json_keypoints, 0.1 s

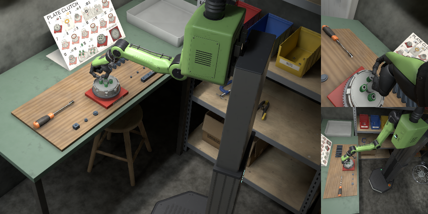R 586 -174 968, 0 0 -100, 100 -6 0, 0, tips 13 37 106, 23 54 109, 7 44 73, -10 41 65. Base. Camera -224 1238 2317, 24 -68 -69, -93 -37 4
{"arm": {"points": [586.3, -174.7, 1087.7, 576.0, -173.8, 967.7, 595.9, -174.9, 967.6], "thumb": [12.9, 36.7, 106.4], "index": [22.9, 53.9, 109.1], "middle": [6.7, 44.4, 73.4], "ring": [-10.0, 41.4, 65.4]}, "base": [0.0, 0.0, 0.000]}

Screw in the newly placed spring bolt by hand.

{"arm": {"points": [585.6, -174.7, 1087.0, 574.8, -173.8, 967.1, 595.3, -174.9, 967.0], "thumb": [19.9, 42.7, 102.4], "index": [19.9, 46.9, 104.1], "middle": [6.7, 44.4, 73.5], "ring": [-10.0, 41.4, 64.6]}, "base": [-0.1, 0.0, 0.000]}
